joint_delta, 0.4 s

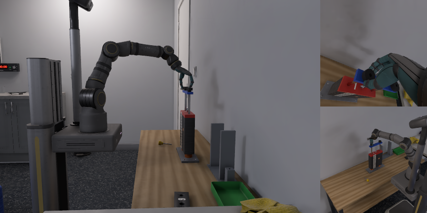R joints -65 23 -50 80 -9 57 47, 536 172 377, 1 0 -100, 93 -37 1, 27, tips 13 18 105, 20 58 106, 5 57 107. Torso joints 527. Base. Camera 346 -1184 438, 3 99 -13, 100 -3 0

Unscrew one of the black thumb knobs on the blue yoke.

R500500500502500499500483t503535486i498482494m499484492 B500500500
